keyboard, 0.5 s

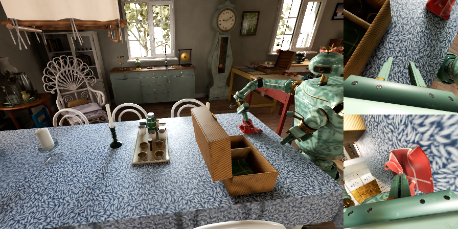R 566 620 1121, 9 68 -73, -9 73 68, 3. L 572 510 684, -19 90 40, 92 1 40, 40. Base. Camera 683, -1 44 90, 100 3 0

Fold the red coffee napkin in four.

R> a3 f30 w15 k2 x3
